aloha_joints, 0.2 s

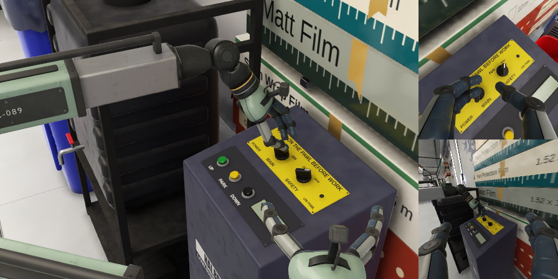R joints 42 89 96 85 -99 0, 568 -310 1154, 54 84 -9, 84 -55 -2, 126, tips 0 -75 146, 12 74 147, -12 74 147. L joints -4 91 166 19 -60 42, 753 53 989, 49 -31 -82, -70 -70 -14, 23, tips 0 21 145, 12 -19 146, -12 -20 146. Torso joints 672. Camera 213 -712 1666, 34 73 -59, 90 -43 -2
[-0.068, 1.583, 0.166, 0.329, -1.052, 0.730, 0.18, 0.000, 0.021, 0.145, 0.012, -0.019, 0.146, -0.012, -0.020, 0.146, 0.727, 1.560, 0.096, 1.481, -1.719, -0.005, 1.00, 0.000, -0.075, 0.146, 0.012, 0.074, 0.147, -0.012, 0.074, 0.147, 0.672]

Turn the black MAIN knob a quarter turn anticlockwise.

[-0.019, 1.543, 0.170, 0.361, -1.031, 0.663, 0.18, 0.000, 0.021, 0.145, 0.012, -0.019, 0.146, -0.012, -0.020, 0.146, 0.727, 1.560, 0.096, 1.481, -1.719, -0.005, 1.00, 0.000, -0.075, 0.146, 0.012, 0.074, 0.147, -0.012, 0.074, 0.147, 0.672]
